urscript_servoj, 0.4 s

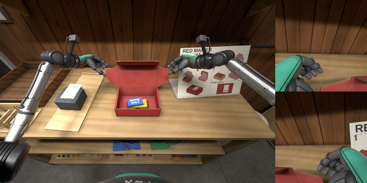R joints 44 54 -39 99 73 -49 53, 571 -173 1067, 6 71 -70, 99 -14 -6, 38, tips 15 20 125, 21 73 126, 4 73 125, -12 74 122, -27 76 109. L joints 30 32 -11 100 55 -69 43, 572 171 1068, 7 -70 -71, -99 -15 5, 75, tips 16 -1 125, 21 -91 126, 4 -92 125, -13 -93 122, -28 -87 109. Torso joints 345. Base. Head 0 45. Camera 98 0 1402, 69 0 -73, 0 -100 0
servoj([0.7652, 0.9503, -0.6816, 1.7346, 1.2704, -0.8481, 0.9269]) # right
rq_move(153) # right
set_thumb([0.015, 0.020, 0.125]) # right
set_index([0.021, 0.073, 0.126]) # right
set_middle([0.004, 0.073, 0.125]) # right
set_ring([-0.012, 0.074, 0.122]) # right
set_little([-0.027, 0.076, 0.109]) # right
servoj([0.5241, 0.5529, -0.1897, 1.7443, 0.9668, -1.2020, 0.7517]) # left
rq_move(55) # left
set_thumb([0.016, -0.001, 0.125]) # left
set_index([0.021, -0.091, 0.126]) # left
set_middle([0.004, -0.092, 0.125]) # left
set_ring([-0.013, -0.093, 0.122]) # left
set_little([-0.028, -0.087, 0.109]) # left
set_torso([0.345])
set_base([0.000, 0.000, 0.0000])
set_head([-0.0024, 0.7779])

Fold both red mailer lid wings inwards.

servoj([0.7606, 0.9113, -0.7317, 1.7294, 1.1980, -0.8078, 0.9730]) # right
rq_move(154) # right
set_thumb([0.015, 0.020, 0.124]) # right
servoj([0.5023, 0.5146, -0.2319, 1.7340, 0.9134, -1.1543, 0.7632]) # left
rq_move(139) # left
set_thumb([0.015, -0.018, 0.125]) # left
set_index([0.021, -0.074, 0.126]) # left
set_middle([0.004, -0.077, 0.125]) # left
set_ring([-0.013, -0.076, 0.122]) # left
set_little([-0.028, -0.077, 0.109]) # left
set_base([0.000, 0.000, 0.0003])
